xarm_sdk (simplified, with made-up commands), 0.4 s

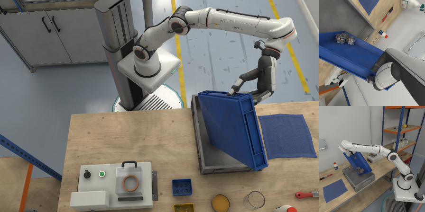R 662 -104 411, -37 -89 -28, 80 -15 -58, 0, tips 22 51 175, 24 70 178, 6 71 176, -18 71 173, -38 75 154. Camera 811 -653 1246, -35 35 -87, 74 67 -3
arm.set_servo_cartesian([662.5, -104.1, 410.9, -115.3, 49.7, 137.4])
arm.set_gripper_position(0)
arm.move_thumb(21.9, 51.2, 174.8)
arm.move_index(24.2, 70.1, 177.5)
arm.move_middle(6.3, 70.8, 175.9)
arm.move_ring(-18.4, 70.5, 172.6)
arm.move_little(-38.2, 75.3, 154.5)

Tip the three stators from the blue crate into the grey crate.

arm.set_servo_cartesian([690.5, -29.9, 403.4, -97.5, 51.8, 157.7])
arm.move_thumb(25.5, 81.7, 162.2)
arm.move_index(27.9, 49.6, 168.7)
arm.move_middle(6.8, 64.4, 173.4)
arm.move_ring(-16.9, 65.2, 170.3)
arm.move_little(-38.1, 74.9, 154.3)
